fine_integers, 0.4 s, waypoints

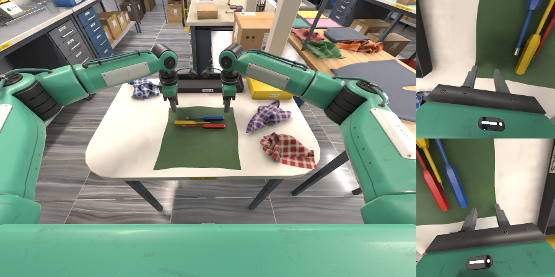R 661 -80 34, -1 0 -100, 100 0 -1, 42. L 662 147 33, 0 0 -100, -100 0 0, 39. Base. Head 0 52. Camera 131 0 483, 61 0 -79, 0 -100 0
66089,-7981,3428,-22115,-22194,38,4182,66205,14660,3301,22231,-22189,69,3885,0,0,0,-5,9082

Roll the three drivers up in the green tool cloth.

65979,-7825,1683,-22125,-22209,8,4182,66359,14653,1333,22236,-22196,87,3885,2,-3,0,-12,9079
